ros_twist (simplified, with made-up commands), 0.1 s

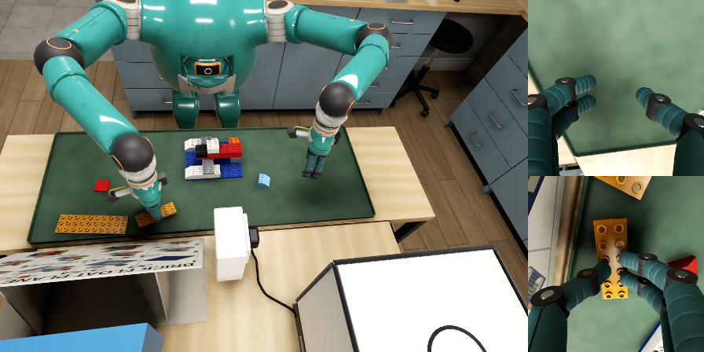R 645 -156 41, 0 1 -100, -94 -35 0, 8, tips 0 -14 145, 12 11 146, -12 11 146. L 567 252 92, 0 0 -100, -97 25 0, 40, tips 0 29 145, 12 -28 146, -12 -28 147. Base. Camera 1027 -29 778, -52 18 -83, 15 98 12

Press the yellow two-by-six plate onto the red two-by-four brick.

right_twist: {linear: {x: -0.086, y: 0.110, z: 0.133}, angular: {x: -0.04, y: 0.07, z: 0.76}}
right_gripper: {position: 0.000}
right_thumb: {thumb_x: 0.000, thumb_y: 0.010, thumb_z: -0.011}
right_index: {index_x: 0.000, index_y: -0.012, index_z: -0.010}
right_middle: {middle_x: 0.000, middle_y: 0.000, middle_z: -0.010}
left_twist: {linear: {x: -0.002, y: 0.036, z: 0.000}, angular: {x: 0.00, y: 0.00, z: 0.00}}
left_gripper: {position: 0.040}
left_thumb: {thumb_x: 0.000, thumb_y: 0.000, thumb_z: 0.000}
left_index: {index_x: 0.000, index_y: 0.000, index_z: 0.000}
left_middle: {middle_x: 0.000, middle_y: 0.000, middle_z: 0.000}
cmd_vel: {linear: {x: 0.000, y: 0.000}, angular: {z: 0.00}}
